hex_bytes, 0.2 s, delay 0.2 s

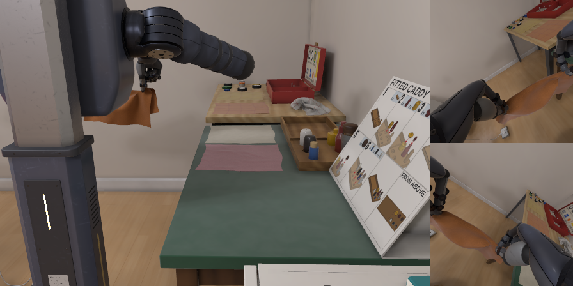R -250 200 1312, -12 99 0, 6 1 100, 0, tips 20 51 121, 18 64 124, 6 45 62, -10 43 56, -22 42 51. L -426 197 1328, 12 99 1, -5 2 -100, 0, tips 13 -44 125, 22 -47 124, 6 -56 127, -10 -43 56, -22 -42 51. Base. Camera 1150, -1 29 96, 100 3 0

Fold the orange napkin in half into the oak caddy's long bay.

7FB8027FE800800800FFF800800800800800800800800800800800800800800800800800800800800800FFF8008008008008008008008008008008008008008008009498007FC
